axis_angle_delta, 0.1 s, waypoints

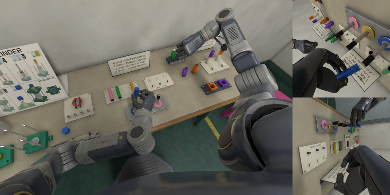R 577 -320 176, 50 38 -78, -61 79 0, 6, tips 17 32 106, 18 62 108, 6 43 74, -10 40 66, -21 39 60. L 399 -51 161, 90 37 -25, -29 91 29, 14, tips 15 -33 124, 24 -62 125, 6 -62 125, -10 -42 56, -22 -42 51. Base. Head -14 59. Camera 99 -19 636, 50 -13 -86, -25 -97 0

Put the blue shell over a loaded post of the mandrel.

right position: 0.0 0.0 0.0; gripper: 0.6; thumb: 0.0 0.0 0.1; index: 0.0 -0.1 0.0; middle: 0.0 0.0 0.0; ring: 0.0 0.0 0.0; little: 0.0 0.0 0.0
left position: -0.5 -0.1 -0.3; rotation: 0.43 -0.90 -0.07 3.1; gripper: 0.1; thumb: 0.2 -2.0 -0.7; index: -0.1 0.9 -0.3; middle: 0.1 0.9 -0.4; ring: 0.0 0.0 0.0; little: 0.0 0.0 0.0
base: 0.0 0.1 0.0
head: 0.1 0.0
